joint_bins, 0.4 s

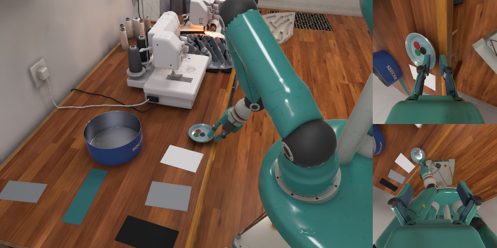R joints -42 44 59 -15 91 44, 462 82 390, 0 0 -100, 0 -100 0, 96. L joints -13 54 139 -123 51 81, 417 172 29, 42 30 -86, -70 -50 -52, 21. Torso joints 540. Camera -182 650 759, 64 -38 -66, -51 -86 0

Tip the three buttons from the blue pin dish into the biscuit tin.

128 128 128 128 128 128 255 128 128 128 128 128 128 0 128
